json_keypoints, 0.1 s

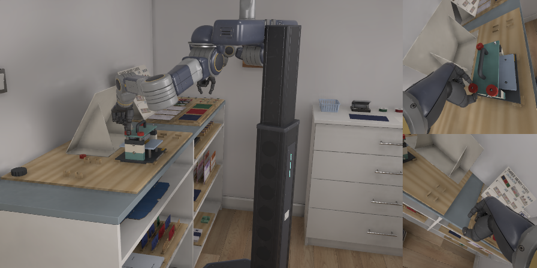R 387 -299 214, -1 -1 -100, 94 34 -1, 17, tips 15 25 124, 15 69 125, 6 43 74, -10 40 66, -22 39 60. L 403 270 138, 0 0 -100, -79 61 0, 18, tips 14 -24 124, 15 -70 126, 6 -44 74, -10 -40 66, -22 -40 59. Base. Camera -665 1453 569, 50 -82 -27, -85 -53 1
{"right": {"points": [388.0, -298.6, 333.6, 369.8, -305.5, 213.7, 404.3, -293.0, 213.4], "thumb": [14.8, 24.5, 124.0], "index": [15.4, 69.0, 125.3], "middle": [6.2, 43.3, 74.0], "ring": [-9.9, 40.0, 66.2], "little": [-21.5, 38.8, 59.6]}, "left": {"points": [402.9, 269.8, 257.7, 387.8, 281.2, 137.7, 417.6, 258.3, 137.7], "thumb": [13.9, -24.0, 124.4], "index": [15.0, -69.8, 125.8], "middle": [5.9, -43.6, 74.5], "ring": [-9.8, -40.5, 65.7], "little": [-21.6, -39.5, 59.1]}, "base": [0.0, 0.0, 0.000]}

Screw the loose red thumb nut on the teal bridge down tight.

{"right": {"points": [388.2, -298.5, 333.5, 370.2, -305.4, 213.7, 404.4, -292.9, 213.3], "thumb": [14.3, 24.3, 124.0], "index": [15.4, 68.7, 125.2], "middle": [6.6, 43.2, 74.1], "ring": [-10.0, 40.0, 65.6], "little": [-21.3, 38.7, 59.7]}, "left": {"points": [401.6, 269.2, 257.3, 383.8, 276.2, 137.3, 418.9, 262.0, 137.2], "thumb": [14.4, -24.3, 124.6], "index": [14.4, -69.4, 125.8], "middle": [5.7, -43.8, 73.7], "ring": [-9.8, -40.6, 65.7], "little": [-21.5, -39.5, 59.1]}}
